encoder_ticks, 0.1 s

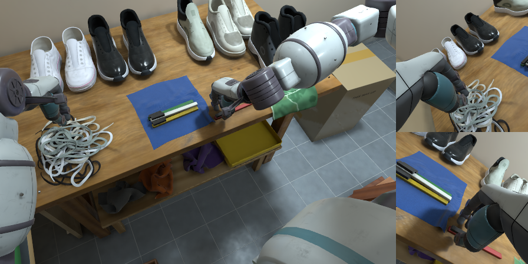R joints 105 45 -98 133 28 -92 102, 589 -87 796, 5 -1 -100, 98 -17 5, 21, tips 21 37 153, 30 78 155, 6 79 155. L joints 69 56 -24 109 65 -79 7, 734 344 936, -1 0 -100, -91 42 1, 0, tips 21 -51 153, 30 -66 155, 6 -66 154. Torso joints 380. Base. Camera 196 320 1495, 44 -35 -83, -60 -80 1
3240,2558,928,3563,2372,1003,3204,21,21,37,153,30,78,155,6,79,155,2835,2682,1780,3289,2785,1145,2124,0,21,-51,153,30,-66,155,6,-66,154,380,0,0,2048

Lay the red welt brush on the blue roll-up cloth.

3241,2556,916,3559,2365,1009,3210,21,21,37,153,30,79,155,6,79,155,2835,2682,1780,3289,2785,1145,2124,0,22,-54,152,30,-64,154,6,-66,154,380,0,0,2048
